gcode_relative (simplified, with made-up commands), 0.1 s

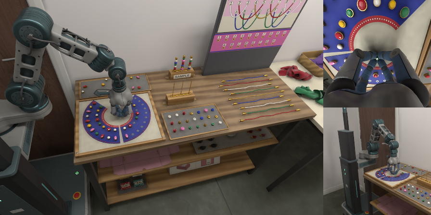R 37 -514 36, 0 0 -100, 61 -79 0, 10, tips 0 -14 158, 15 0 157, 0 15 158, -14 0 157. Base. Camera -612 -480 787, 63 -23 -74, -26 -96 7

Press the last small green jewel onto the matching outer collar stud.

G91 G1 X-1.8 Y-1.9 Z8.3 A0.0 B0.0 C0.0 S6.1
